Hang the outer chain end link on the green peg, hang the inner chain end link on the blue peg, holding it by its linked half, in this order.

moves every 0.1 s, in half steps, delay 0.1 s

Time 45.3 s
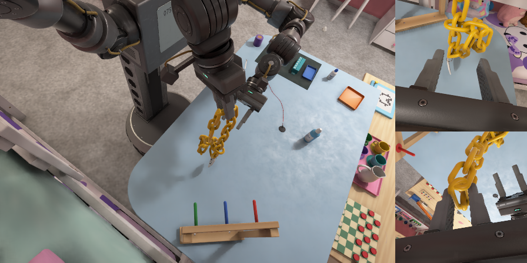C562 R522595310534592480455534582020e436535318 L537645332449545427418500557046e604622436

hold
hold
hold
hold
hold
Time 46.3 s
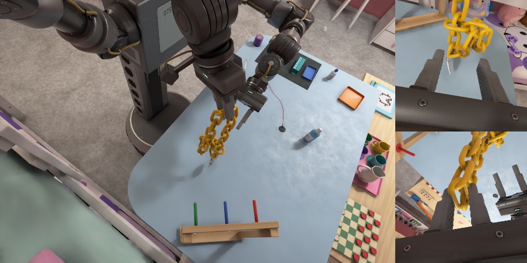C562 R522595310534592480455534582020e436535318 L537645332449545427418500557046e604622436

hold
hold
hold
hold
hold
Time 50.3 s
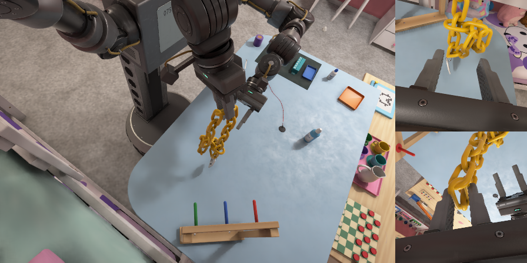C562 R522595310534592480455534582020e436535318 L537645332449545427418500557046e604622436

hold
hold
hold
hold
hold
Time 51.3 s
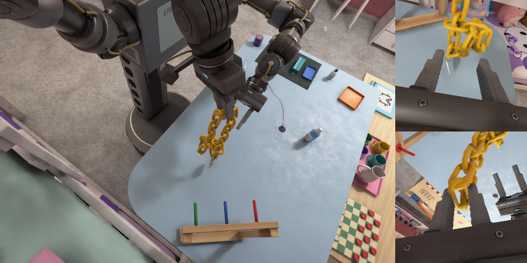C562 R522595310534592480455534582020e436535318 L537645332449545427418500557046e604622436

hold
hold
hold
hold
hold
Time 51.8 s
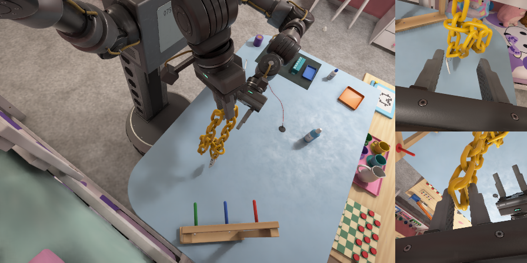C562 R522595310534592480455534582020e436535318 L537645332449545427418500557046e604622436

hold
hold
hold
hold
hold
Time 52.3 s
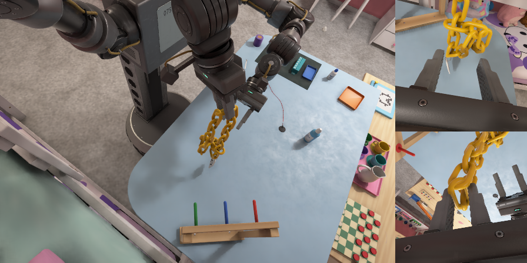C562 R522595310534592480455534582020e436535318 L537645332449545427418500557046e604622436

hold
hold
hold
hold
hold
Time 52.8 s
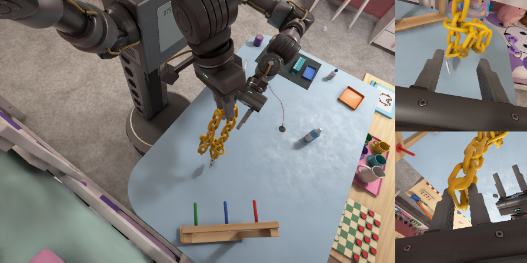C562 R522595310534592480455534582020e436535318 L537645332449545427418500557046e604622436

hold
hold
hold
hold
hold
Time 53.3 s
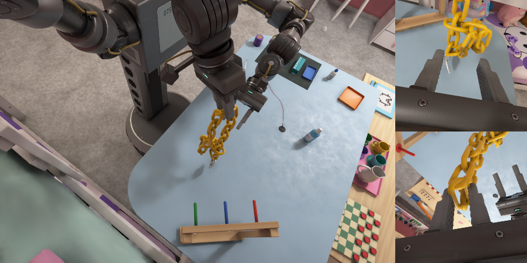C562 R522595310534592480455534582020e436535318 L537645332449545427418500557046e604622436

hold
hold
hold
hold
hold
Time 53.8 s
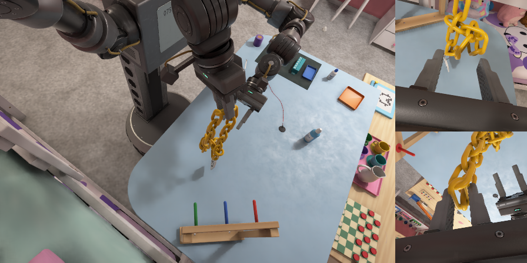C562 R522595310534592480455534582020e436535318 L537645332449545427418500557046e604622436

hold
hold
hold
hold
hold
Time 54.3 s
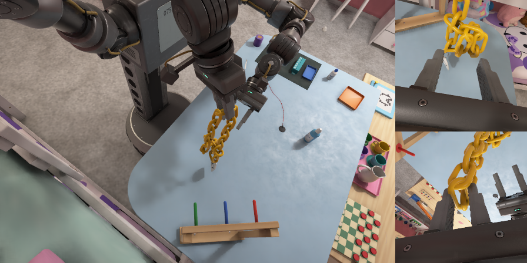C562 R522595310534592480455534582020e436535318 L537645332449545427418500557046e604622436

hold
hold
hold
hold
R502498501498494499500
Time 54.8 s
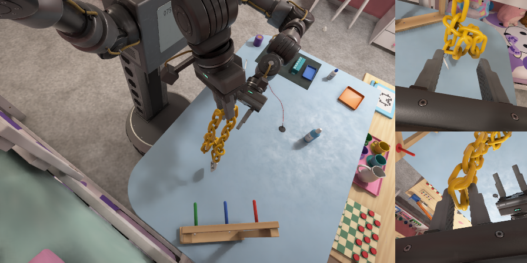C562 R522595310534592480455534582020e436535318 L537645332449545427418500557046e604622436

R502498501496486501500
R502500501492480504500
R502500501492476506500
R504498501490470505500
R504498499488468505500
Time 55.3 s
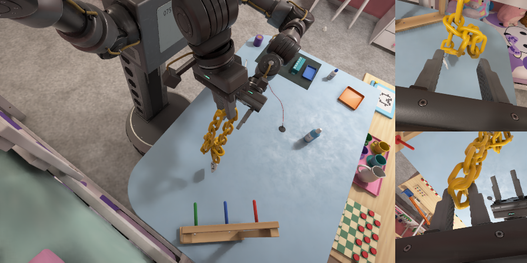C562 R523595310534592481442537573020e437535318 L537645332449545427418500557046e604622436

R503498499487464506500
R502498501487464508500
R504498501487464508500
R506500502485464508500
R504498499485462506500e505502497
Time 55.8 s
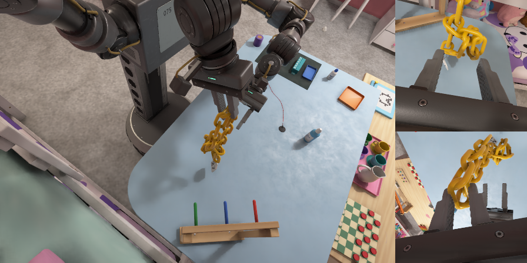C562 R524595310534592481421539547020e437533320 L537645332449545427418500557046e604622436

R504498499487462506500
R503498499487464506500e506506494
R504500499487464508500
R504498501485464508500e508504496
R504498501485464508500 L500498500
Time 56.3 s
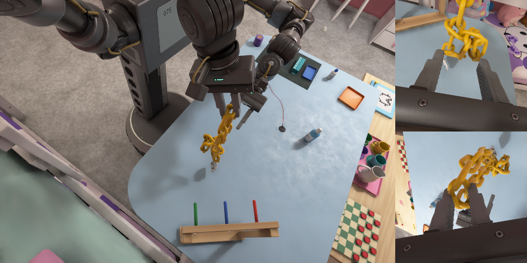C562 R525595310534592481408537514020e439534319 L537645332449545427418500557046e604622436

R502498501487464506500e504506493 L497498497
R504498499487464506500 L492498493
R504500499487464506500e506506494 L490496491
R504500499485462508500 L489496488
R504498499487464508500e508506494 L490494486501498498500
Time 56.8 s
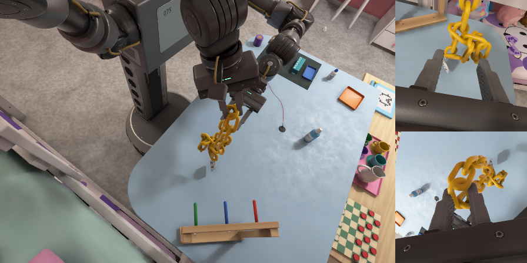C562 R526595309534592481407530479020e440535318 L536645331449545427418500557046e603622434

R504496499487464508500 L486494485
R503498499487466506500e507506492 L486494485
R502500501487468506500 L486496485
R502500501490470505500e504506493 L487496487
R504498501490472505500 L487496487
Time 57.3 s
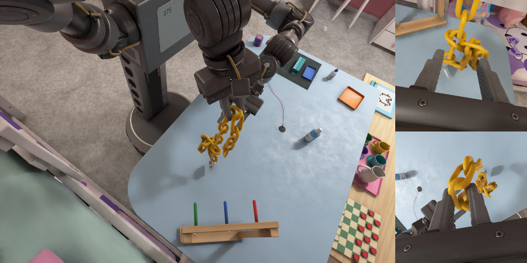C562 R527595309534592481416520450020e441536317 L532644327450546427418501557046e600620429

R504498501492478504500 L490496491
R502498501492484504500e505502497 L492496491502500501500
hold
hold
L500500500
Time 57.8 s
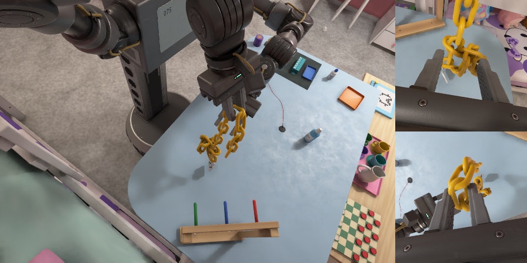C562 R527595309534592481424515437020e442537316 L531643325450547427418500557046e599620427

hold
hold
hold
hold
hold
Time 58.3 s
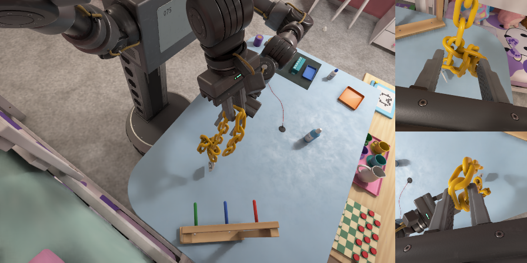C562 R527595309534592481424515437020e442537316 L531643325450547427418500557046e599620427

hold
hold
hold
hold
hold
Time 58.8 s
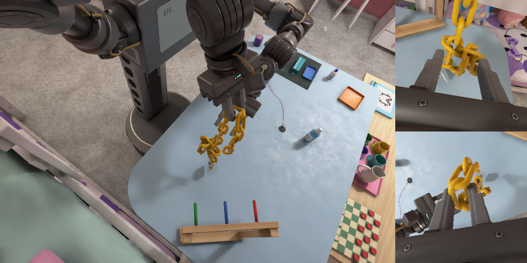C562 R527595309534592481424515437020e442537316 L531643325450547427418500557046e599620427

hold
hold
hold
hold
hold
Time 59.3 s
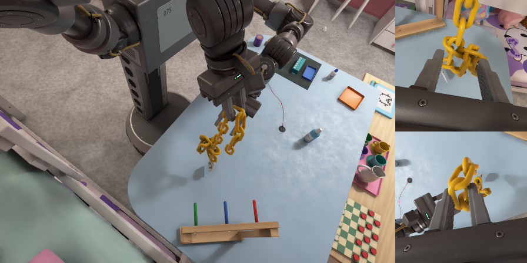C562 R527595309534592481424515437020e442537316 L531643325450547427418500557046e599620427

hold
hold
hold
hold
hold
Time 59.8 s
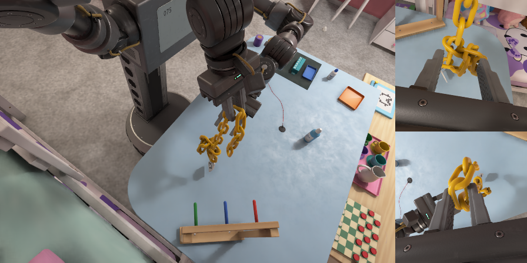C562 R527595309534592481424515437020e442537316 L531643325450547427418500557046e599620427

hold
hold
hold
hold
hold
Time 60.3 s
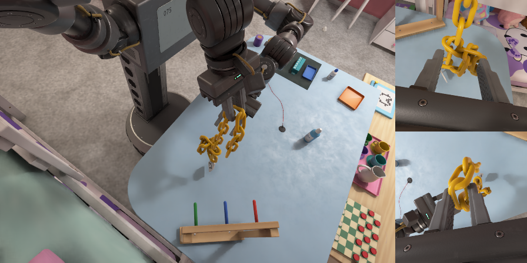C562 R527595309534592481424515437020e442537316 L531643325450547427418500557046e599620427

hold
hold
hold
hold
hold
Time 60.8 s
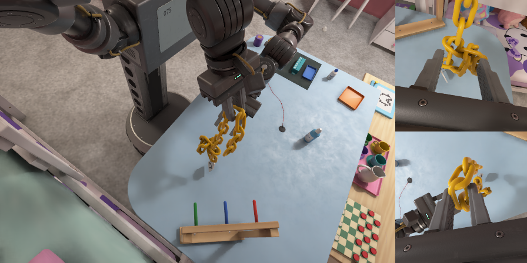C562 R527595309534592481424515437020e442537316 L531643325450547427418500557046e599620427

hold
hold
hold
hold
hold
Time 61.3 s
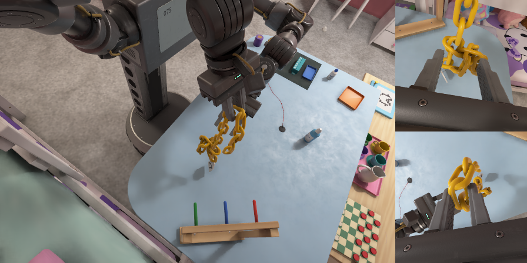C562 R527595309534592481424515437020e442537316 L531643325450547427418500557046e599620427

hold
hold
hold
hold
hold
